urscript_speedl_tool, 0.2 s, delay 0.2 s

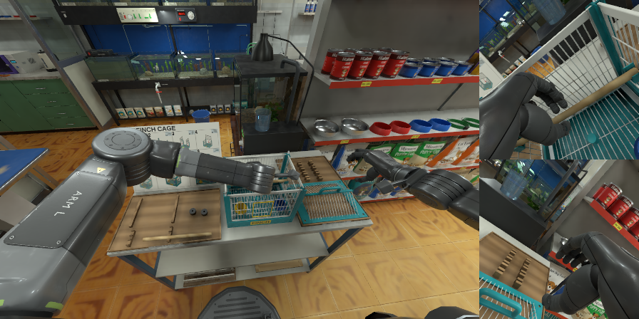R 415 421 398, -5 88 46, -11 -47 88, 60, tips 15 9 124, 21 84 126, 4 84 126, -12 84 122, -28 87 109. L 62 496 400, 1 99 14, 7 14 -99, 19, tips 15 -30 124, 24 -64 125, 6 -64 125, -10 -41 65, -21 -40 58. Base. Head -5 43. Camera 630, 0 68 73, 100 0 0

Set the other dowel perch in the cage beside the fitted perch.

speedl(in_tool([0.001, 0.001, 0.001, 0.00, 0.00, 0.00]), a=5) # right
rq_move(96) # right
set_thumb([0.000, 0.000, 0.000]) # right
set_index([0.000, 0.000, 0.000]) # right
set_middle([0.000, 0.000, 0.000]) # right
set_ring([0.000, 0.000, 0.000]) # right
set_little([0.000, 0.000, 0.000]) # right
speedl(in_tool([0.004, -0.032, -0.198, 0.00, 0.01, 0.01]), a=5) # left
rq_move(204) # left
set_thumb([0.000, 0.000, 0.000]) # left
set_index([0.000, 0.000, 0.000]) # left
set_middle([0.000, 0.000, 0.000]) # left
set_ring([0.000, 0.000, 0.000]) # left
set_little([0.000, 0.000, 0.000]) # left
set_base([0.000, 0.000, 0.00])
set_head([0.00, 0.00])
